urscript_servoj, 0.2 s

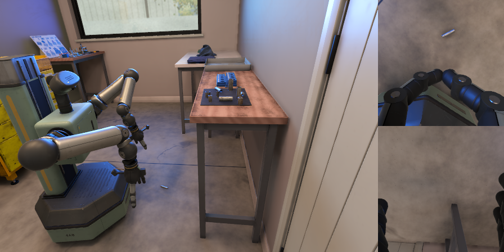R joints 137 56 -133 124 -75 20 61, 435 -313 437, 0 0 -100, 0 100 0, 126, tips 0 -75 145, 23 74 147, 0 74 147, -23 74 147. L joints 127 22 -119 139 -70 2 -39, 400 149 401, 25 15 -95, 51 -86 -1, 0, tips 0 10 144, 23 -91 138, 0 -5 146, -23 -93 137. Torso joints 144. Base. Camera 675 -1043 1128, 3 90 -44, 100 -6 -5
servoj([2.3965, 0.9741, -2.3188, 2.1581, -1.3111, 0.3411, 1.0609]) # right
rq_move(0) # right
set_thumb([0.000, -0.075, 0.145]) # right
set_index([0.023, 0.074, 0.147]) # right
set_middle([0.000, 0.074, 0.147]) # right
set_ring([-0.023, 0.074, 0.147]) # right
servoj([2.2135, 0.3857, -2.0830, 2.4337, -1.2159, 0.0272, -0.6819]) # left
rq_move(255) # left
set_thumb([0.000, 0.010, 0.144]) # left
set_index([0.023, -0.091, 0.138]) # left
set_middle([0.000, -0.005, 0.146]) # left
set_ring([-0.023, -0.093, 0.137]) # left
set_torso([0.144])
set_base([0.000, 0.000, 0.0000])

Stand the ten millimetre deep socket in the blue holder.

servoj([2.3955, 0.9743, -2.3192, 2.1581, -1.3103, 0.3403, 1.0609]) # right
servoj([2.1782, 0.3765, -2.1077, 2.4207, -1.2119, -0.0265, -0.6943]) # left
rq_move(217) # left
set_thumb([0.000, 0.027, 0.146]) # left
set_index([0.023, -0.096, 0.135]) # left
set_middle([0.000, -0.022, 0.149]) # left
set_ring([-0.023, -0.097, 0.134]) # left
